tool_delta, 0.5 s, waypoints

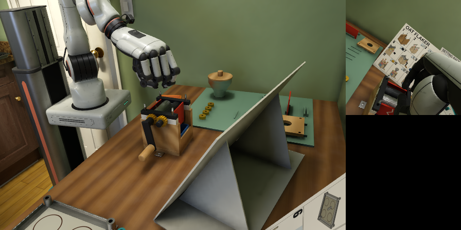R -53 284 717, 17 98 -7, 84 -18 -51, 3, tips 25 49 155, 26 85 157, 9 61 105, -14 57 94, -30 55 85. Base. Camera 463, -3 46 89, 100 6 0

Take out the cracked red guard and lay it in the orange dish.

R488481519500500500501t500500500i500500500m500500500r500500500l500500500 B500500500
